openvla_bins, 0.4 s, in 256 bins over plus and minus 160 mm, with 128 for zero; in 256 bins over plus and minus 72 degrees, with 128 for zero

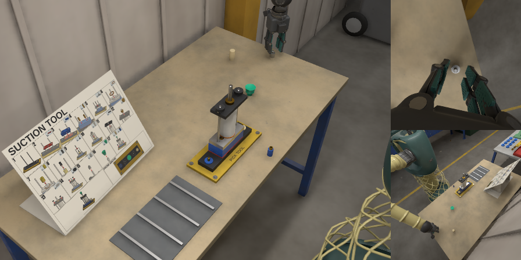R 336 -358 1824, 0 72 70, 96 -18 19, 38. Base. Camera 1058, 1 -72 -69

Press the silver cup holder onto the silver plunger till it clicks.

127 144 144 128 128 128 86 128 128 128
